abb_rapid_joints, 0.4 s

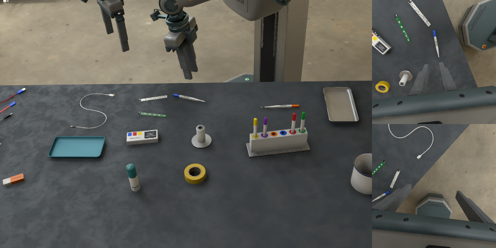R joints 111 -5 -97 50 -68 97 -124, 685 91 164, 0 0 -100, 0 -100 0, 128. L joints -35 138 33 99 125 -81 -24, 558 389 143, -10 9 -99, -83 -56 3, 30. Torso joints 529. Camera 1103 1466 1046, -31 -66 -68, -86 49 -9
T_ROB_R: MoveAbsJ [111.1,-5.2,-96.9,50.3,-68.4,96.8,-124.4], vmax, fine, tool0;
T_ROB_R: g_MoveTo 128.0;
T_ROB_L: MoveAbsJ [-35.5,138.2,33.0,98.5,124.7,-81.3,-24.3], vmax, fine, tool0;
T_ROB_L: g_MoveTo 29.8;
Set_torso [528.8];

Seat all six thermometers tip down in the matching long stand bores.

T_ROB_R: MoveAbsJ [111.2,-5.2,-96.8,50.3,-68.3,96.8,-124.3], vmax, fine, tool0;
T_ROB_L: MoveAbsJ [-53.0,146.5,44.2,97.0,116.9,-86.5,-7.7], vmax, fine, tool0;
Set_torso [528.0];
